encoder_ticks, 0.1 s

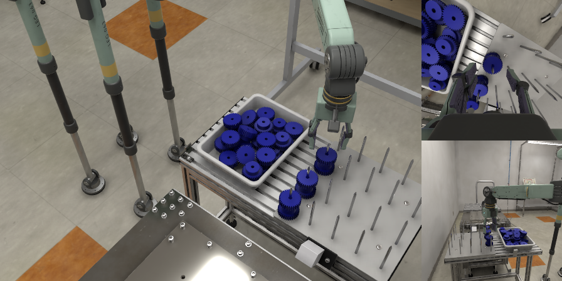R joints -28 93 94 93 87 85 15, 749 -172 121, 1 0 -100, 98 18 1, 61. Torso joints 540. Base. Camera 834 -975 1016, -30 59 -75, 91 40 -4
1732,3112,3123,3101,3041,3018,2217,61,540,0,0,2048

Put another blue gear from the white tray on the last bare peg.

1742,3120,3105,3161,3031,3038,2189,61,540,0,0,2048
